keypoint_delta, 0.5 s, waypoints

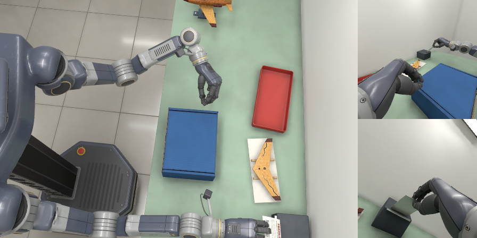R 270 1067 38, 81 58 -7, 58 -81 -5, 0, tips 15 41 124, 24 52 125, 6 53 125, -10 40 60, -21 40 55. L 96 1068 479, -15 71 -69, -82 31 49, 0, tips 15 -41 124, 24 -50 125, 7 -50 125, -10 -41 61, -22 -40 55. Base. Camera 1224, 0 93 36, 100 0 0

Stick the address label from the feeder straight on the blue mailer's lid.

R484445501t501509497i498496498m500497498r500501496l500502497 L500499500496502502503500497t500496499i499502499m500502499r500500500l501500500 B500500500
